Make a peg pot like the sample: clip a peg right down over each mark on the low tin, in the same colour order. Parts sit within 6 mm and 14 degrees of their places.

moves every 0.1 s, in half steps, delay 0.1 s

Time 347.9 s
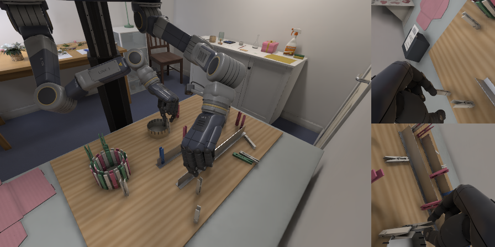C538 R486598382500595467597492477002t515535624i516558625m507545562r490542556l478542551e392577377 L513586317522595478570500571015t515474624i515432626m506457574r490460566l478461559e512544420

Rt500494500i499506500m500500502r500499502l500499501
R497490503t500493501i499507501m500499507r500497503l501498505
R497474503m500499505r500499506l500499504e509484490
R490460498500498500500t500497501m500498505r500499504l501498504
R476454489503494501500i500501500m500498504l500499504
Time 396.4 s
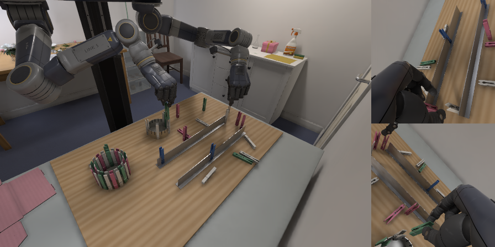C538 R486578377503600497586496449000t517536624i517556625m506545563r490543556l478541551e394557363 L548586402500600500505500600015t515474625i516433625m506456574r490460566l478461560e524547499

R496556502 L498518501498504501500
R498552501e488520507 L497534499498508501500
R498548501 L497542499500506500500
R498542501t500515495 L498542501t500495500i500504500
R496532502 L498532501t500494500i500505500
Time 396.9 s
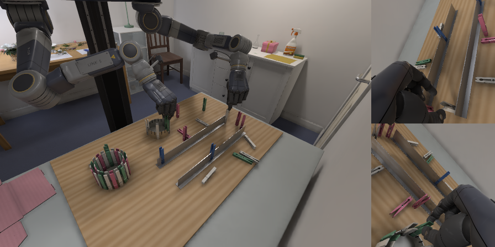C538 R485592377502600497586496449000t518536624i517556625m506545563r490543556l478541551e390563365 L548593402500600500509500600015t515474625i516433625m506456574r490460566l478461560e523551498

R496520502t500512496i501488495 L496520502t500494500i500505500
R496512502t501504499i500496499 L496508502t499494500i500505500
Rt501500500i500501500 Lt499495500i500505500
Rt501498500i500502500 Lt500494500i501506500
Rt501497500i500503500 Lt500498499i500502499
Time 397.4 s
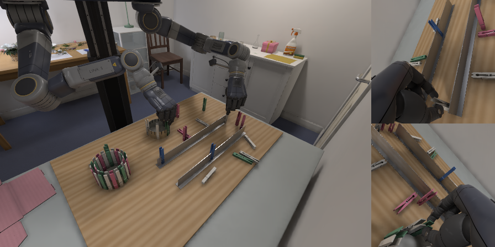C538 R485598377502600497586496449001t517535624i517558626m506545563r490543556l478541551e389566366 L548598402500600500509500600003t515465625i516440626m506456574r490460566l478461560e522554497

Rt501496500i500503500 Lt501492497i501508497m500501499r500500499l500500499
R498496501t499494500i499506500m500498503r500498503l500499501 L498496501t502485494i502514494m500500497r500500497l501500497
R498482501t498496500m500498505r500497504l501498506 L498484501t502481493i503517493
R496466502t498498500m500499507r500498506 L498470501500502500500m500500497r500500497l501499497e510480498
R488456497500506500500t498500500l500499502 L496452502500506500500t502483494i503516494m500500497r500500497e514472496
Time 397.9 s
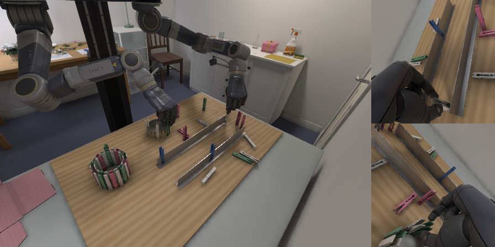C538 R485597377502600497586496449010t517528624i516564625m506543566r490541559l478540553e389566366 L549597402500600500509500600000t515463624i516442625m506456571r490460564l479461557e522554497

R480456489500514500500l500500502 L494436501500512500500m500500497r500500497l500500498e515468494
R470466480500522500500t499500500i499500500m500500502r500500502 L481430497498520501500m500500497r500500497l500500498e515468489
R460480473501528502500m500500502r500500502 L467436494498526501500
R454490469503534501500m500500502r500500502l500500502 L447450488498530501500m500500497r500499497l500499498
R451496466503538501500m500500502r500500502e484502494 L430464484498532501500
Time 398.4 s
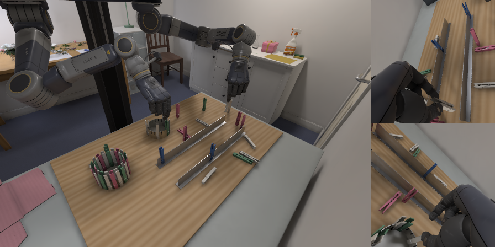C538 R479587373502600497577497436011t515528624i515566626m506543572r490540564l479539558e388563364 L545581401500600499523501597000t515463624i517442625m506456567r490460559l479460554e525546496

R448498465501538502500 L419482482498534501500m500500497l500499498
R448498465500538500500m500501502 L412492481498534501500r500499499e507502480
R451498466500540500500 L410498482498532501500e507500475
R451498466501540502500 L410500482498532501500e507504471
R448498465501538502500 L410500482498534501500m500499499r499499499e509506464
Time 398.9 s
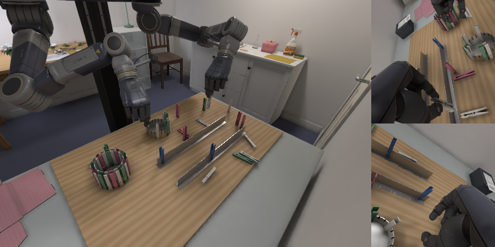C538 R465587362501600498545498411011t515528624i515566626m506544574r490540566l478539560e383565363 L521576395499600498555503584000t515463624i517442625m506456564r490459557l478458551e528546489

R448498465501538502500 L409500480499534503500e509506455
R450498465500538500500 L409498480499532503500e508506453
R450498465502538499500 L412498481498532501500e508502447
R449498467502538499500 L417498483498532501500e507500445
R451498466500538500500e486494493 L426498484499528503500e506500448
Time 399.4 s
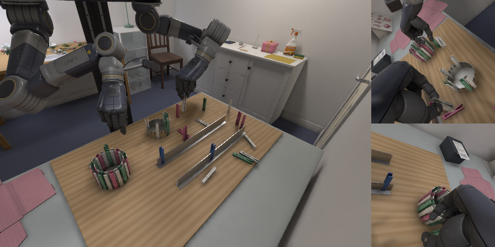C538 R453586354500600500514499401011t515528624i515566626m506544575r490540566l478539560e379567363 L499577390497600497576504564000t515463624i517442625m506455563r490458556l478458551e530546480

R454498469500536500500e476458469 L443498487499520503500
R458496472501532502500e471436458 L459498491500514500500
R465496478501524502500e478446468 L477500497500508500500
R477498486502516499500e484468483
R489498494500508500500e494482492
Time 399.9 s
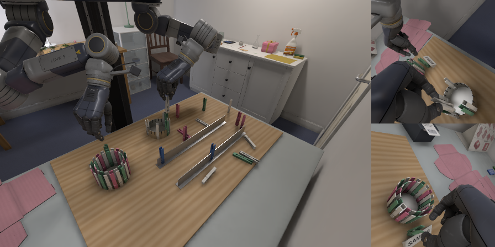C538 R441586345500600500481500402011t515528624i515566626m506544575r490540566l478539560e372556356 L485577387496600498587505550000t515463624i517442625m506455563r490458556l478458551e530546470

L499498503t503484494r500499500
R498500501500500500500
hold
hold
hold
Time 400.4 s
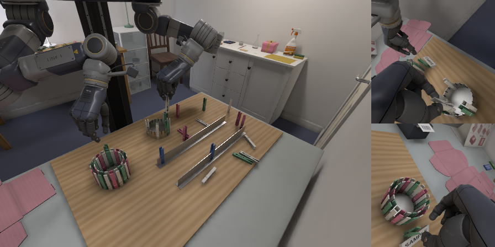C538 R440586344500600500478500402011t515528624i515566626m506544575r490540566l478539560e372555356 L485577387495600498587505550000t516463624i517442625m506455563r490457556l478458551e530546470

R497518503500496500500 L501502506493504499500
R496538502500492500500 L504512509488510497500
R496544502500494500500 L501532508
R496542502t500503500i501495500 L497552503
R498532501t500504500i501494500 L496558502499498498500
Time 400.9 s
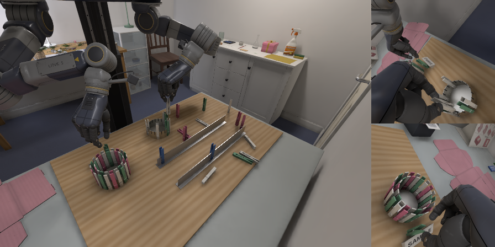C538 R440594345500600500482500402011t515528624i515566626m506544575r490540566l478539560e369560357 L486582388497600492589506545000t516463624i517442625m506455563r490457556l478458551e528552474

R498520501t500504500i501494500e496504502 L498554501499494498500e490524513
R498508501t500504500i500494500 L497548503500494500500e490520513
Rt500503500i500494500 L496542506500494500500e489520511
Rt500499500i500497500 L497530503500494500500
Rt500506498i501493497m500500499r500500499l501500499 L496520502t502488496i501512496
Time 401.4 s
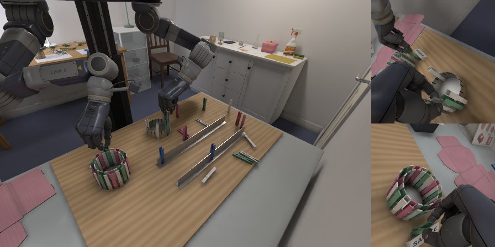C538 R440598344500600500482500402003t515533624i516558626m506544575r490540566l478539560e368560358 L486595389497600492587506549000t516463624i517442625m506455563r490457556l478458551e526557477

Rt501514496i502487495m500500497r500500497l501500497 L498510501500498500500t501496499i501504499
R498498501t502519494i503484493 L498504501t500501500i500499500
R496486502m500500497r500500497l501500497 Lt500502500i500499500
R496470502500498500500i503483493m500500497r500500497 Lt500503500i500497500
R499452503500496500500m500500497r500500497l500500498 Lt500504500i500496500
